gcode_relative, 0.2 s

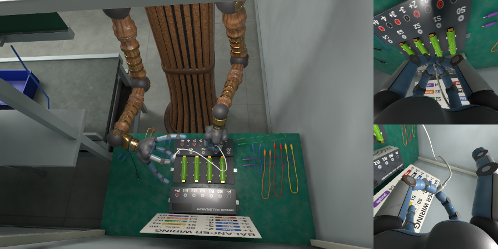R 671 1 447, 27 93 -25, 58 6 82, 4, tips 0 -11 162, 116 0 177, 0 13 162, -116 0 177. L 534 178 199, 35 -11 -93, -42 87 -27, 6, tips 0 13 178, 15 0 178, 1 -13 178, -11 1 178. Base. Camera 927 174 1466, -39 -11 -92, -5 99 -10

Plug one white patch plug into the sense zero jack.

T1 G91 G1 X0.3 Y30.8 Z-33.4 A0.6 B5.4 C6.0 S0.0
T2 G91 G1 X-7.9 Y45.3 Z-2.1 A0.7 B1.8 C3.5 S0.0
